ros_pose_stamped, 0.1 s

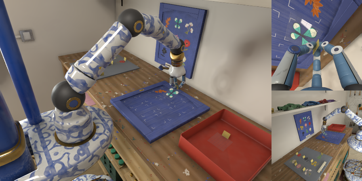R 663 21 78, 21 0 -98, 98 0 21, 0, tips 0 -9 147, 5 4 147, -7 5 146. Base. Camera -57 -546 593, 51 68 -53, 81 -58 3
pose: {position: {x: 0.6634, y: 0.0207, z: 0.0785}, orientation: {x: 0.704, y: 0.702, z: 0.076, w: 0.073}}
gripper: {position: 0.0000}
thumb: {thumb_x: 0.0000, thumb_y: -0.0087, thumb_z: 0.1468}
index: {index_x: 0.0052, index_y: 0.0038, index_z: 0.1465}
middle: {middle_x: -0.0069, middle_y: 0.0047, middle_z: 0.1463}
base: {forward: 0.0000, left: 0.0000, turn_left: 0.000}

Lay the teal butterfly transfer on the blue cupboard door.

pose: {position: {x: 0.6746, y: 0.0043, z: 0.0525}, orientation: {x: 0.701, y: 0.705, z: 0.076, w: 0.073}}
thumb: {thumb_x: 0.0000, thumb_y: -0.0020, thumb_z: 0.1429}
index: {index_x: -0.0019, index_y: -0.0013, index_z: 0.1426}
middle: {middle_x: -0.0006, middle_y: 0.0007, middle_z: 0.1424}
base: {forward: 0.0001, left: -0.0002, turn_left: 0.000}
